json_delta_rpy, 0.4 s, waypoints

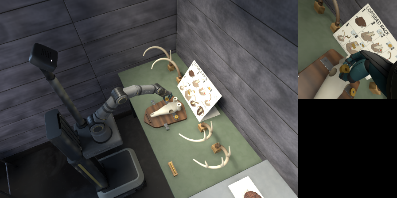R 623 91 139, -11 1 -99, 99 12 -11, 22, tips 13 22 104, 21 56 105, 5 57 105. Base. Camera 212 -837 1460, 17 59 -79, 92 -39 -9

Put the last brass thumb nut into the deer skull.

{"arm": {"position": {"x": 21.7, "y": 58.7, "z": -58.8}, "rotation": {"roll": -0.6, "pitch": -6.2, "yaw": 18.0}, "grip": 0.09, "thumb": {"thumb_x": 0.8, "thumb_y": 14.5, "thumb_z": -4.2}, "index": {"index_x": -1.4, "index_y": -8.1, "index_z": -2.0}, "middle": {"middle_x": -0.2, "middle_y": -7.2, "middle_z": -2.2}}, "base": {"forward": -0.2, "left": 0.1, "turn_left": 0.0}}
